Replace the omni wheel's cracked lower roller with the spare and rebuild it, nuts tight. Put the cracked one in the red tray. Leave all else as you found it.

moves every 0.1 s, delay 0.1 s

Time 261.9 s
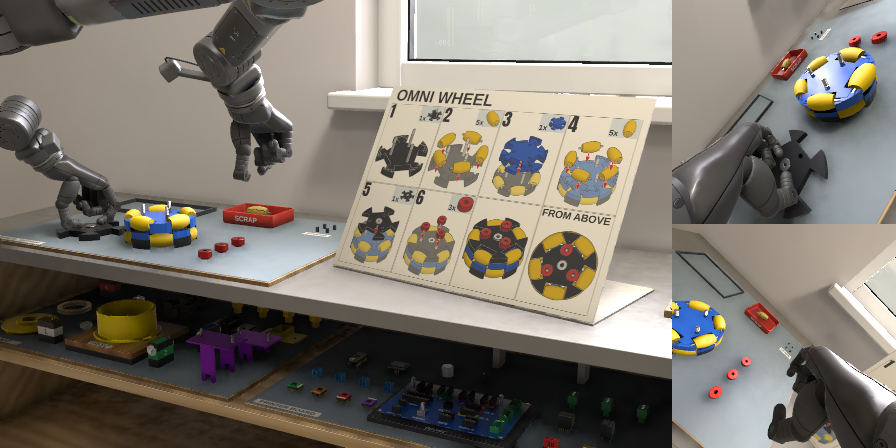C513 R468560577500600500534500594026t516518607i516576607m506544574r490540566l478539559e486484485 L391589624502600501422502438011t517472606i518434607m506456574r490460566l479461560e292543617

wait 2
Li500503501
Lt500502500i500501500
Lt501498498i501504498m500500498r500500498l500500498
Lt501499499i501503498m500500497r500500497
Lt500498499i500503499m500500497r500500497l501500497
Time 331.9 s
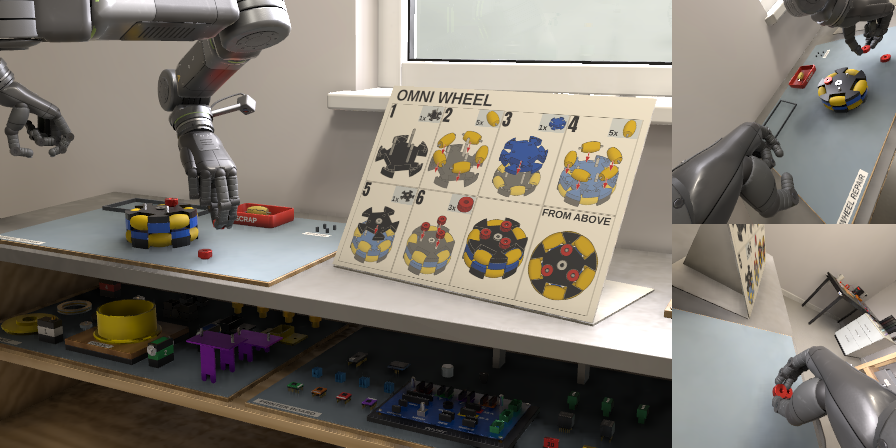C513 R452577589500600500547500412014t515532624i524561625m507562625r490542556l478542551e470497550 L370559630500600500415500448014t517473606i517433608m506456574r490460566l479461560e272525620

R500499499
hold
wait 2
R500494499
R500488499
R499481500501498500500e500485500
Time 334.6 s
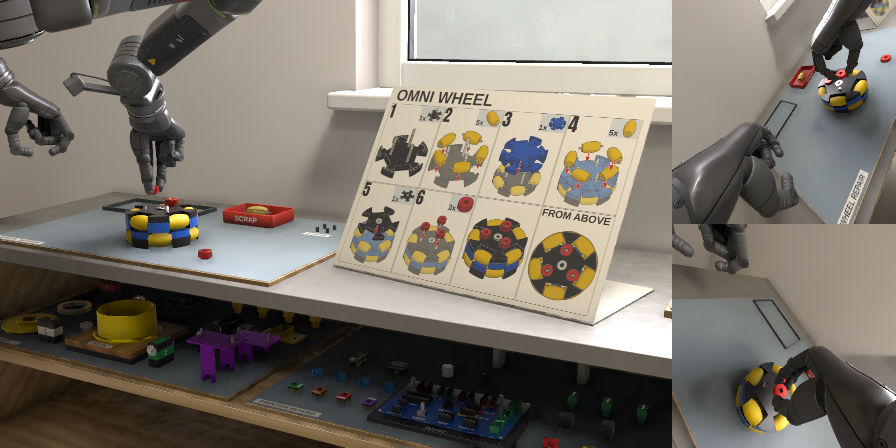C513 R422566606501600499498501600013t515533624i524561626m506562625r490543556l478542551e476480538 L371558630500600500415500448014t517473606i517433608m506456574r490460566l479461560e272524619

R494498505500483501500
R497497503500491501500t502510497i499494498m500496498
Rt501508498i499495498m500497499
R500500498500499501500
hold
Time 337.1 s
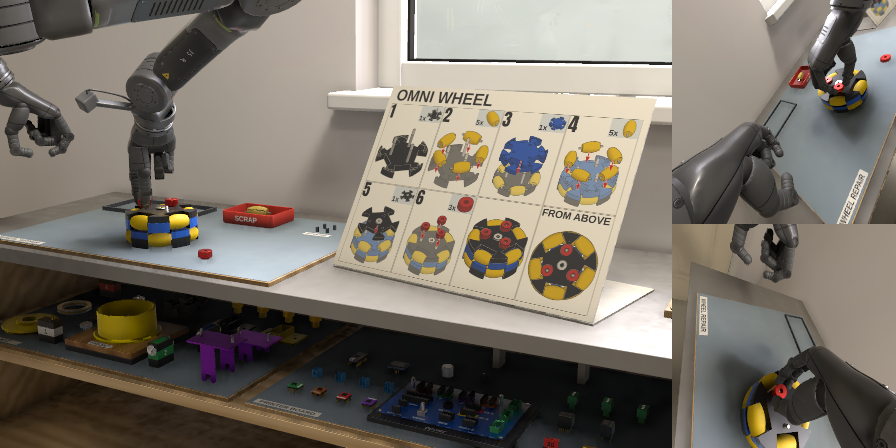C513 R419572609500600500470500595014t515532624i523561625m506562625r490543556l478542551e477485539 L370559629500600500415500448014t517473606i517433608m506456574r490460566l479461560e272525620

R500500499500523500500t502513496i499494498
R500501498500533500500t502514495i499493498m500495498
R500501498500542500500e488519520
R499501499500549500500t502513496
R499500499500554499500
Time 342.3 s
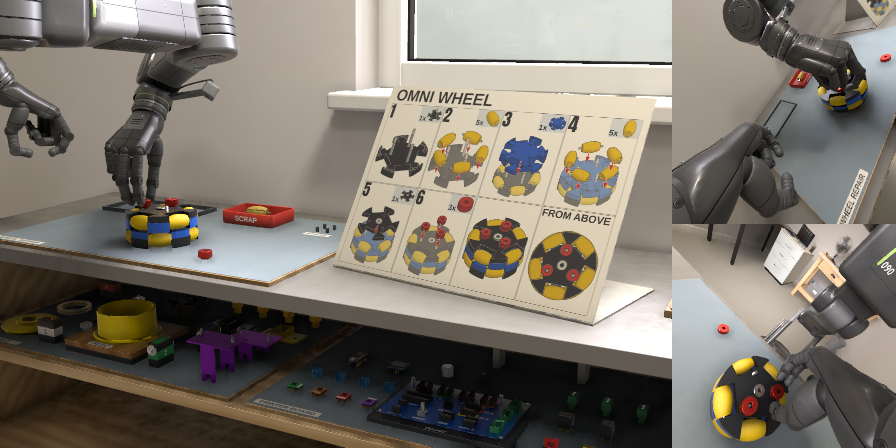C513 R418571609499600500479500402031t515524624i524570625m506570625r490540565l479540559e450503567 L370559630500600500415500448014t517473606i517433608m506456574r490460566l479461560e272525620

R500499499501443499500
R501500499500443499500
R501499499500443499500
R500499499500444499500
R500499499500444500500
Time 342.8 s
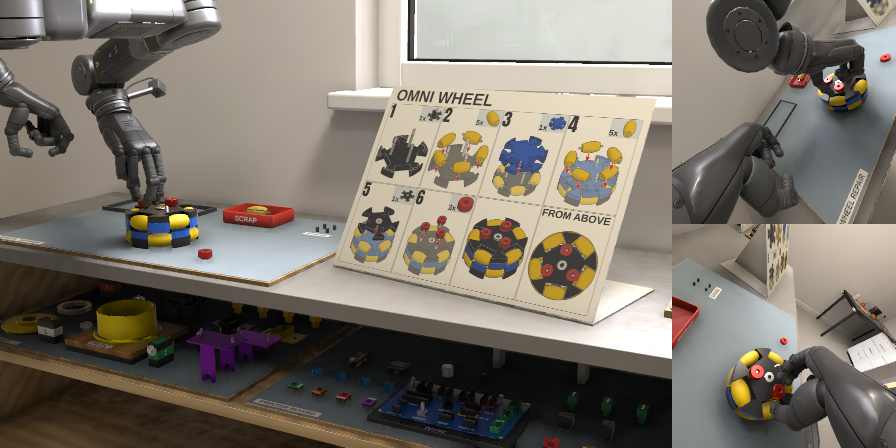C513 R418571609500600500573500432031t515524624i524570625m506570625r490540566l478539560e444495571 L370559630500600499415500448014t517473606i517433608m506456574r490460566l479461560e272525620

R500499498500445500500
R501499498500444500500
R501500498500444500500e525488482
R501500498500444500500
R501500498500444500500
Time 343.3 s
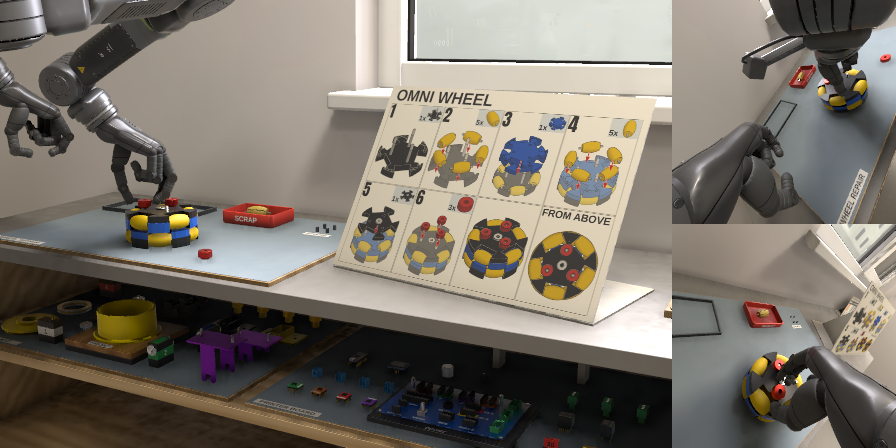C513 R418571609500600500596500527031t515524624i524570625m506570625r490540566l478539560e452486565 L370559630500600499415500448014t517473606i517433608m506456574r490460566l479461560e272525620

R500500499500444500500
R500500499500445501500
R501500499500444501500e535501460
R501500499501448501500e537515457
R502500500501454501500e527516465
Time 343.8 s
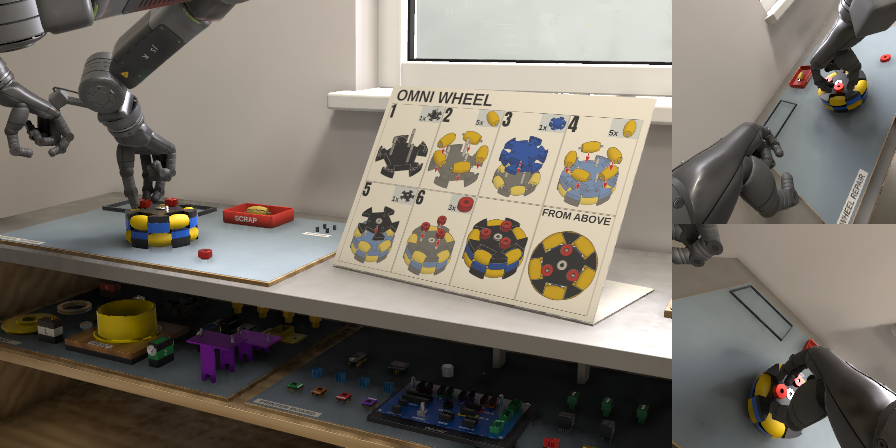C513 R418572608501600499526501597031t515524624i524570625m506570625r490540566l478539560e468481549 L370559630500600499415500448014t517473606i517433608m506456574r490460566l479461560e272525620

R502500500500463501500e516508477
R501498502501473501500e508502487
R501500501501485501500
hold
hold
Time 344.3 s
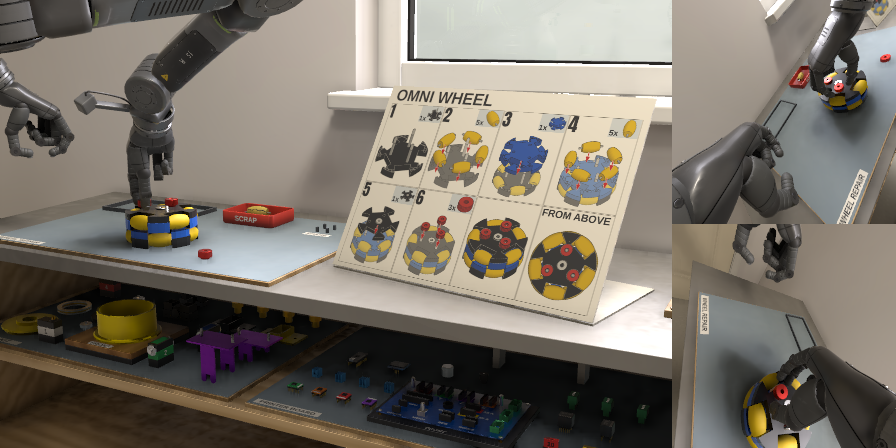C513 R418572609500600500467500594031t515524624i524570625m506570625r490540566l478539560e476485539 L370559630500600500415500448014t517473606i517433608m506456574r490460566l479461560e272525620

R500499499
Rt500502500i500497500m500498500
Rt500504500i500495500m500496500
R500499499500501500500t500504500i500495500
Rt500504500i500495500m500496500
R500499499500502500500t500504500i500496500m500496500
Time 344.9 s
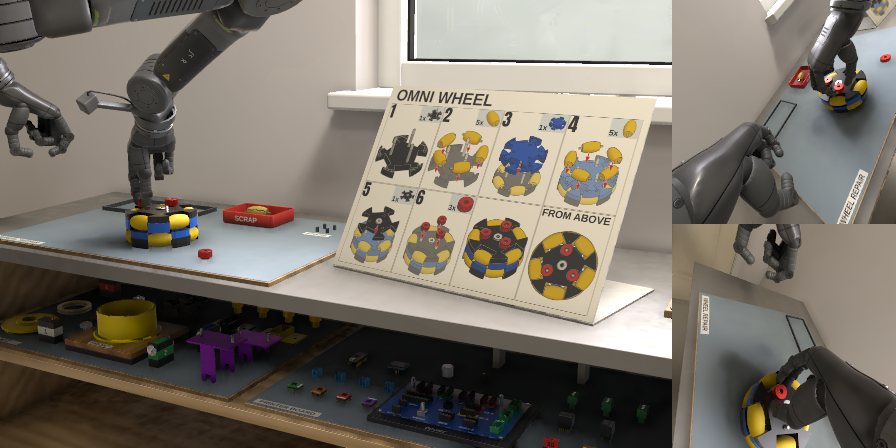C513 R419572609500600500467500594023t515527624i524565625m506566625r490540566l478539560e477485539 L370559630500600500415500448014t517473606i517433608m506456574r490460566l479461560e272525620

R500499500500502500500t500504500i500497500m500496500
R500499500500502500500t500501500i500499500m500499500
R500499500500503500500t500504499i500498499r500500499l501500499
R500499499500506500500t500507498i499497499m500499499r500500497l501500497
R500499499500513500500t500505498
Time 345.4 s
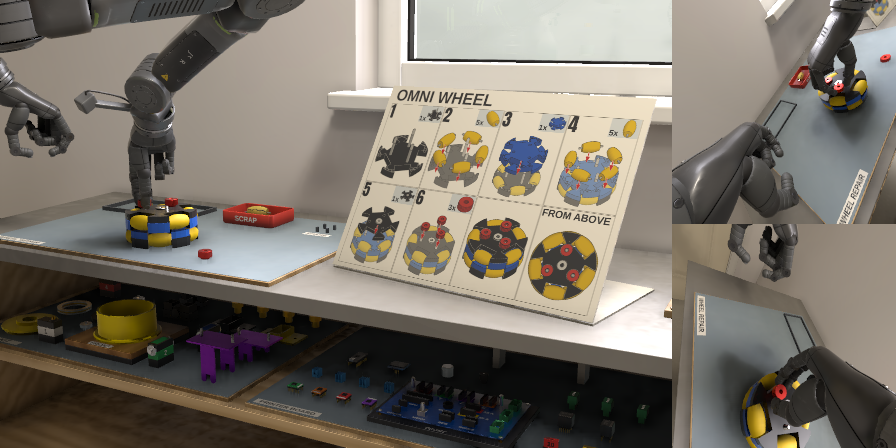C513 R419572609500600500471500596017t515530624i524561625m506563625r490540566l479539560e477486539 L370559629500600500415500448014t517473606i517433608m506456574r490460566l479461560e272525620

R500499499500522500500t501506499i500497500m500498500r500500497l501500497
R500499499500532500500r500500497l501500497
R500499499500541499500t502506499i500496499
R499499499500549499500t502508498i499495498m500497499r500500497l500500498
R499499499500554500500t502509497l500501498
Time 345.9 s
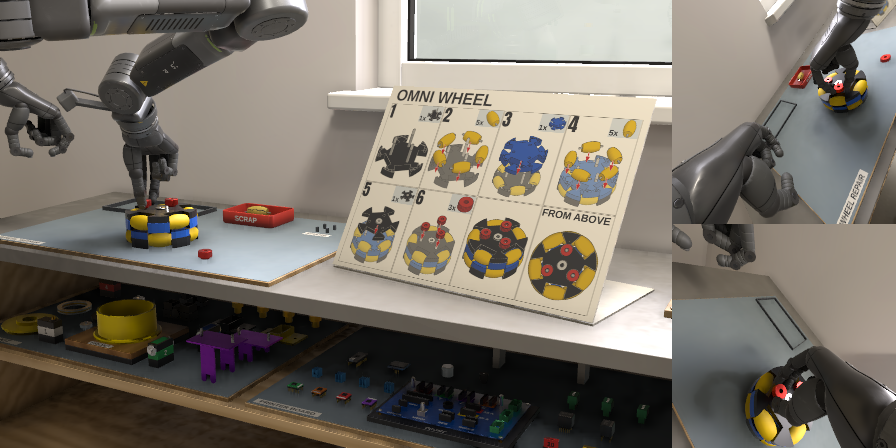C513 R419572609500600500517500599015t514531624i524560626m506562625r490540561l479539555e475494542 L370559629500600500415500448014t517473606i517433608m506456574r490460566l479461560e272525620

R499499499500557500500t502510497i498494498m500496498r500501497e468516539
R499499499500557499500t503512497l500501498
R499499499499557499500i499493498m499495498r500501498e463505536
R500499499499557499500t503512496l500501499e463495532
R500499500499556499500r500501499l500501499e465488528
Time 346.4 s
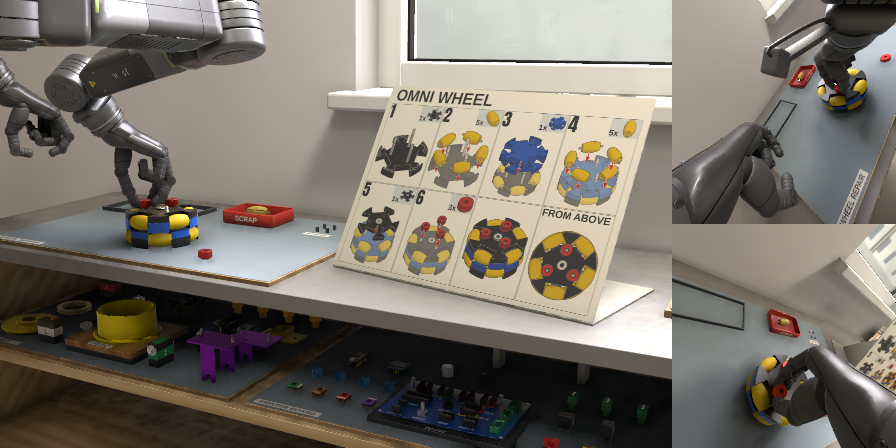C513 R418572609499600500593501538013t514532624i524560625m506561624r490541558l479540552e460502560 L370559630500600500415500448014t517473606i517433608m506456574r490460566l479461560e272525620

R500499500500556500500l500501499e468486523
R500499500500557500500e473489518
R500498500500557500500t504511497r499501499e478491513
R501498500500557500500
R501498500500556501500
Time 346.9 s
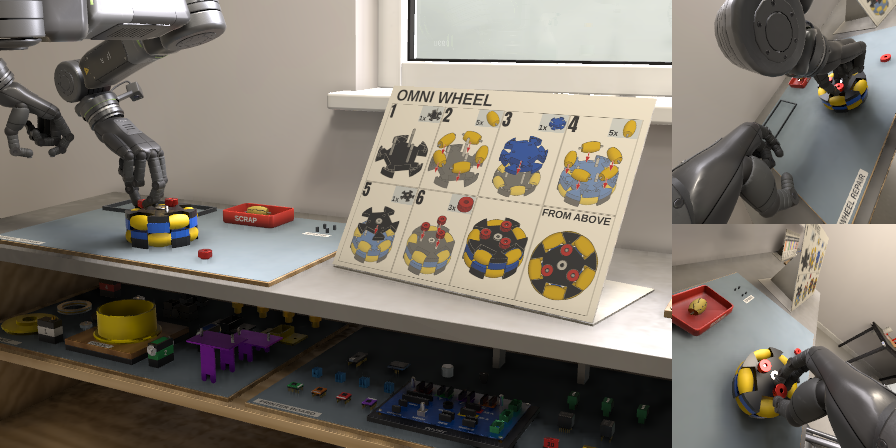C513 R418573609501600500580500440013t514532623i525560625m506561624r490542556l478541551e445496571 L370559630500600499415500448014t517473606i517433608m506456574r490460566l479461560e272525620

R501499498500557501500t503513496i498491497m500495498
R501499498501557500500
R501499498501557500500e516509490
R501498499500556501500
R501498499500556501500
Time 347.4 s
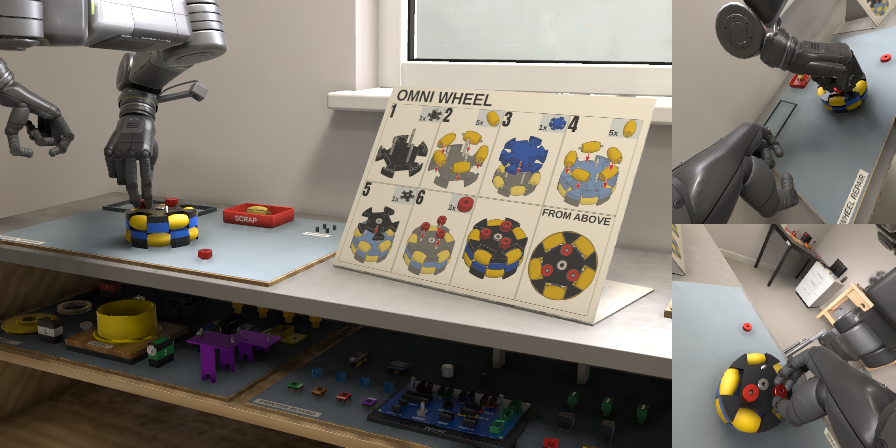C513 R418573609501600500490500401012t515532624i524559625m506560624r490542556l478541551e448503569 L370559630500600500415500448014t517473606i517433608m506456574r490460566l479461560e272525620

R501499498501556500500
R501499498501556500500
R501498498501556500500
R501498498501557500500
R501498498501556500500e534491459
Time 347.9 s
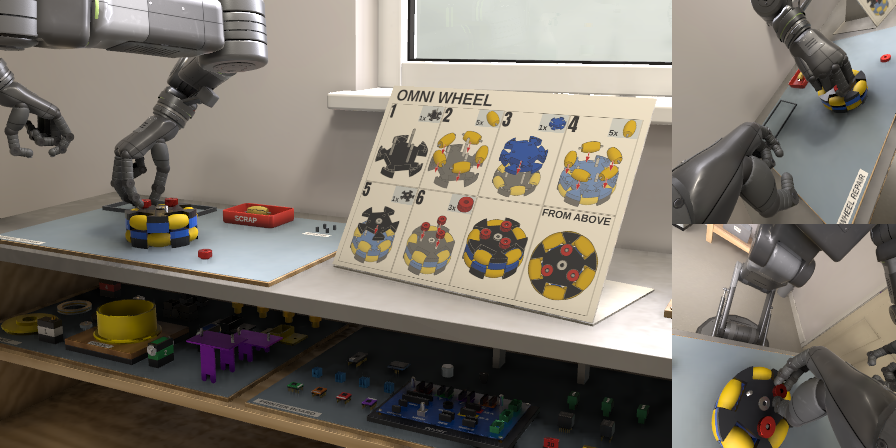C513 R419573609501600499410501457012t514532624i524559625m506560624r490542556l478541551e465505554 L370559630500600499415500448014t517473606i517433608m506456574r490460566l479461560e272525620

R501498498502552501500
R500498498502546501500
R500498499501538500500
R499498499501528500500t505513497i497491497
R499498499502515500500
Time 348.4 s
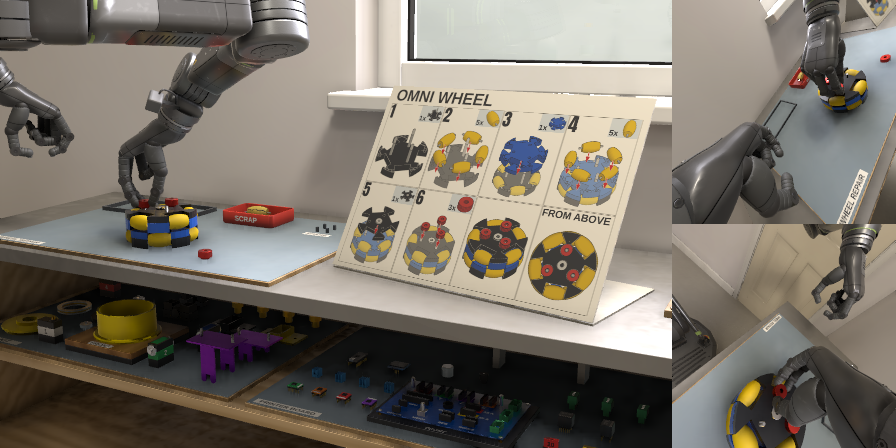C513 R419573609500600499410501543012t514532624i524559625m506560624r490542556l478541551e478499538 L370559629500600500415500448014t517473606i517433608m506456574r490460566l479461560e272525620

R499498499501505500500t504509498i498493497m501498499
Rt503508498i499494498
Rt503507498m500499500
Rt502507498m500499500
hold
Rt502507498i499494498r500500501l500500501
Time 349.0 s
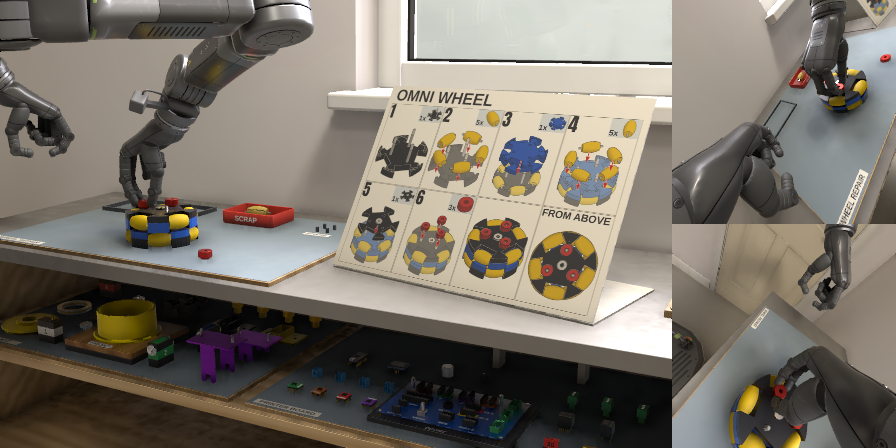C513 R419572609500600500416500555014t516531624i524560625m506560625r490542557l478541551e478496537 L371559629500600500415500448014t517473606i517433608m506456574r490460566l479461560e272525620

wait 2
Rt501504499i499497499m500499500
R499498499t500501500i499500500m500501500r500500499l500500499
R499497499500498500500t500499500i500501500
R499496499500497500500t500498500i500502500m500502500
R500497499501496500500i500502500m500502500
R500497499501493500500t500498500i500503500m500503500
R500498499500486500500t500494500i500508500m500507500r500499504l500500502
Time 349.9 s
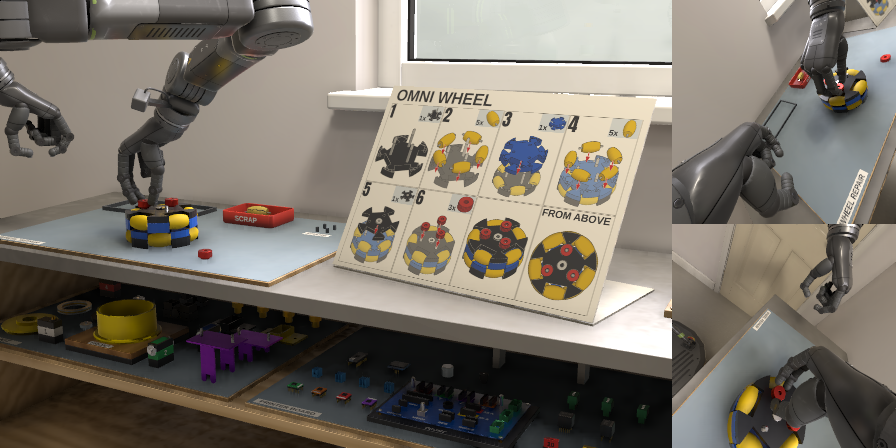C513 R418572609500600500414500550019t515528624i524562625m506563625r490542556l478541551e478496537 L370559629500600500415500448014t517473606i517433608m506456574r490460566l479461560e272525620

R501498499500477500500t500495500l501499503
R501499499500467500500t500497500r500497504l501498506
R500498500500459500500r500499505l501499503
R499498500500451499500
R499498500500446499500r500501503l500500502
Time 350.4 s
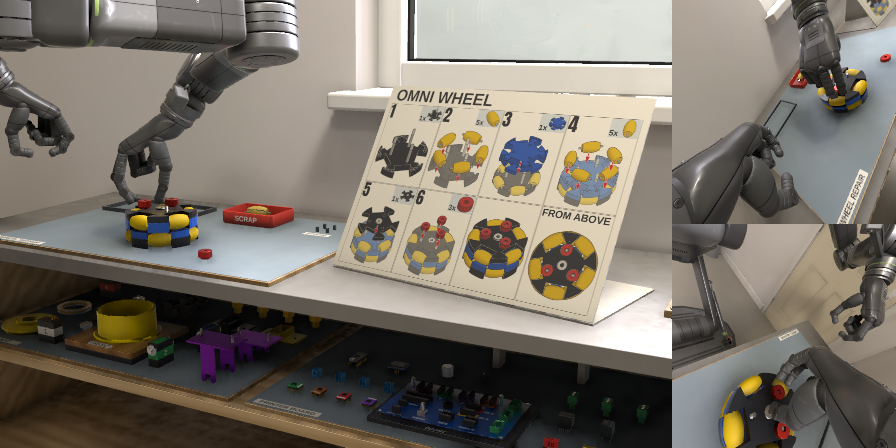C513 R419571609500600500400500497031t515523625i524570625m506569625r490540563l478540556e474503543 L371559629500600500415500448014t517473606i517433608m506456574r490460566l479461560e272525620

R500498499500444500500r500500502
R500498499499444500500r500500502
R500499499500443499500l501500502
R499499500500443499500
R500499499500444498500e466490525
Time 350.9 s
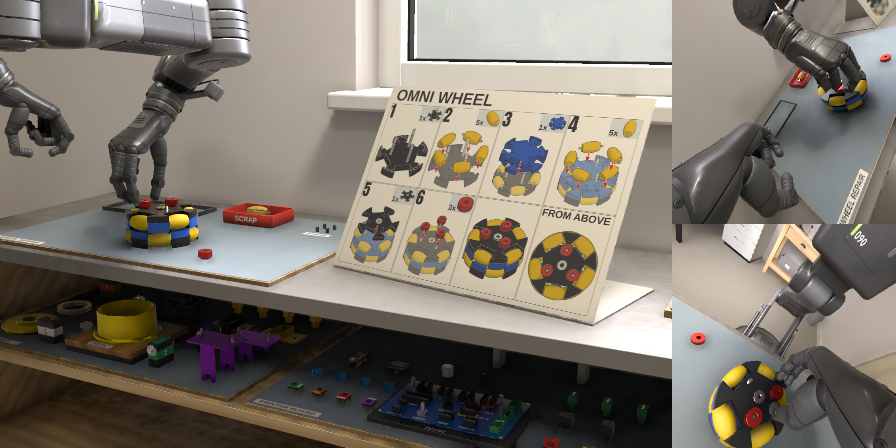C513 R418571609499600501450500413031t515523625i524570625m506569625r490540566l478540559e457504562 L370559630500600500415500448014t517473606i517433608m506456574r490460566l479461560e272525620

R500499499500443498500
R501499499501444499500l500499500
R501500499501444499500
R501499499501443499500
R500499499500443499500
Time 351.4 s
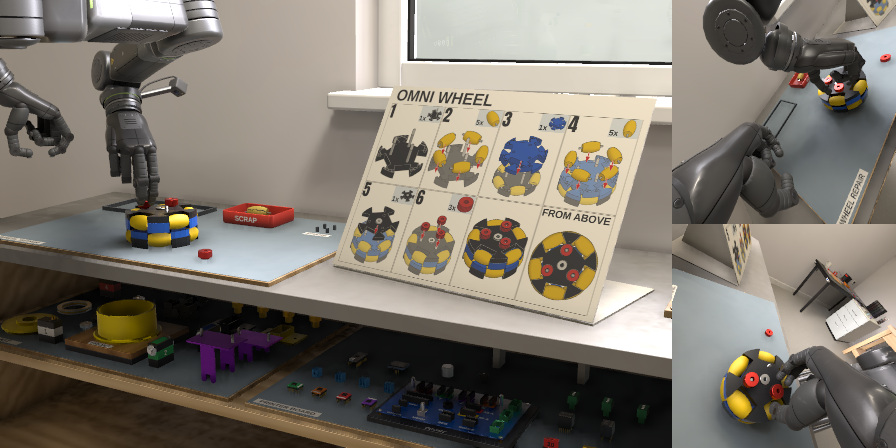C513 R418571609499600500548501413031t515523625i524570625m506569625r490540566l478539559e445499570 L370559630500600499415500448014t517473606i517433608m506456574r490460566l479461560e272525620

R500499499500444499500
R500499499500444499500
R501499498500444500500
R501499498500444500500e516476488
R501500498500445500500e523484483
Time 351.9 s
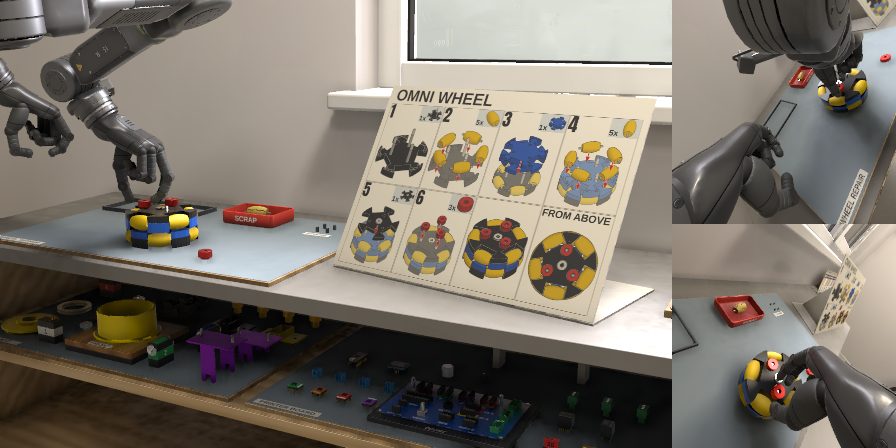C513 R418571609500600500600500498031t515523625i524570625m506569625r490540566l478539559e448490569 L370559630500600499415500448014t517473606i517433608m506456574r490460566l479461560e272525620

R500500498500445500500e529494478
R500500498500444500500
R501500499500444500500
R501499499500444500500
R501500499500445501500e532497462
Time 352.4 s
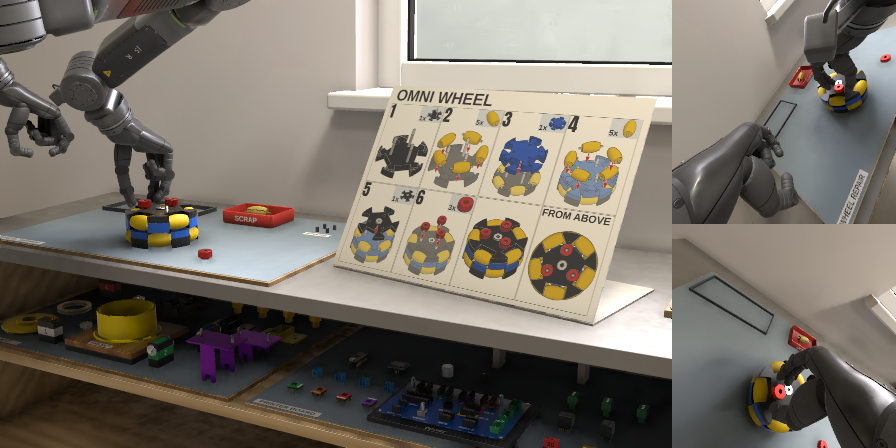C513 R418572609501600499554500584031t515523625i524570625m506570625r490540566l478539559e462483557 L370559630500600500415500448014t517473606i517433608m506456574r490460566l479461560e272525620

R501500499500448501500e533508460
R502500499501454501500e527515465
R502500500501463501500e518512475
R502499501501472501500e508501486
R500499501500485501500
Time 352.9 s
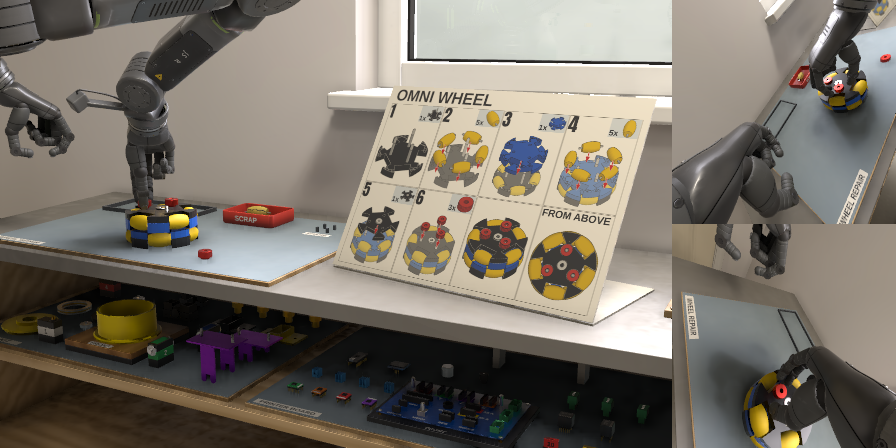C513 R418572608501600500474500597031t515523625i524570625m506570625r490540566l478539559e476485540 L371559630500600500415500448014t517473606i517433608m506456574r490460566l479461560e272525620

R500499501
hold
hold
hold
hold
hold
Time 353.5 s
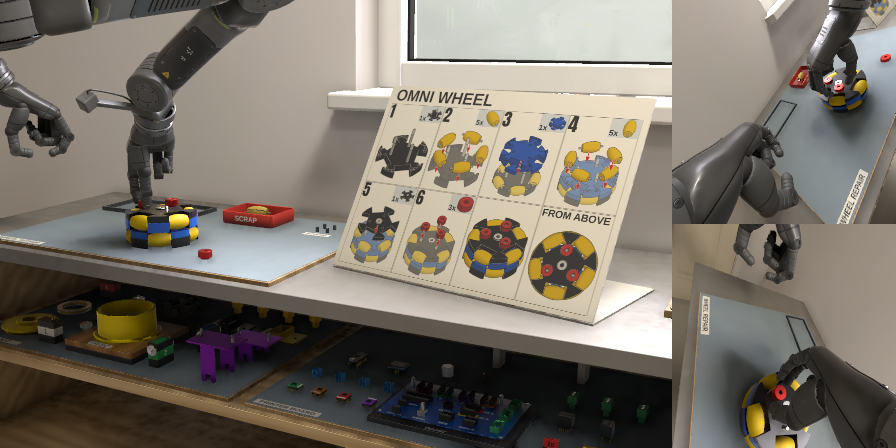C513 R418572609500600500467500594031t515523625i524570625m506570625r490540566l478539559e476483539 L371559630500600499415500448014t517473606i517433608m506456574r490460566l479461560e272524620

R501499499
hold
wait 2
Rt500506500i500495500m500496500
R500499499500501500500
Rt500505500i500495500m500496500
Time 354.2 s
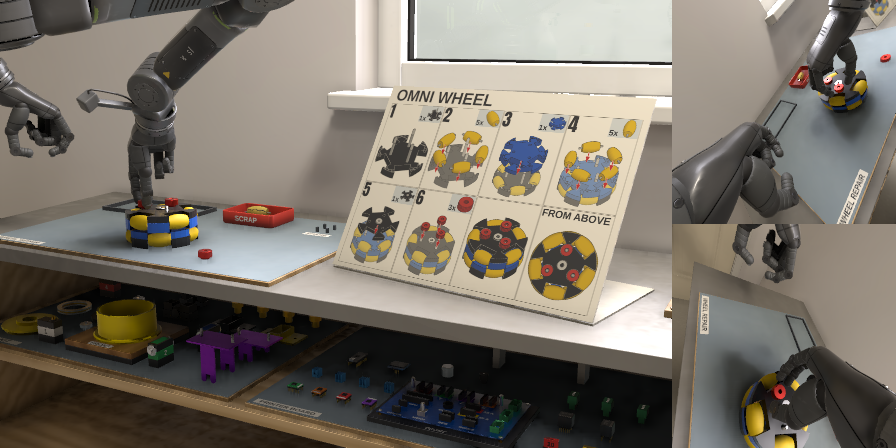C513 R419572609500600500467500594026t515526625i524567625m506567625r490540566l478539559e476483539 L370559629500600500415500448014t517473606i517433608m506456574r490460566l479461560e272524620

R500500499500501500500t500505500i500495500m500496500
R500500499501502500500i500496500m500496500
R500499499501503500500t500501499i500499500m500501500
R500499499500503500500t500505498i499499499m500500499r500500499l501501499
R499500499500505500500t500507498i499498499m500499499r500500497l501500497
